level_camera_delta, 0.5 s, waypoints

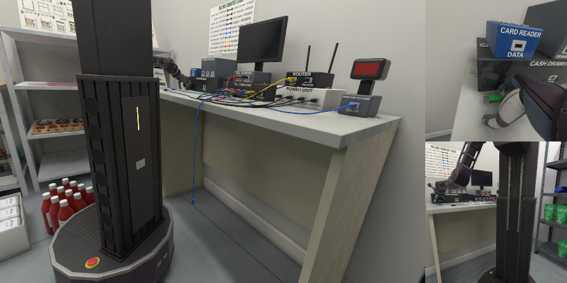R -186 75 1384, -4 85 53, 100 0 8, 31, tips 13 10 104, 13 71 106, 5 36 62, -8 34 56, -18 33 50. Base. Camera 939, 2 31 95, 100 -6 0

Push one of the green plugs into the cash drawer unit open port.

R500500500500500500490t500507500i500492500m500500500l500500500 B500500500
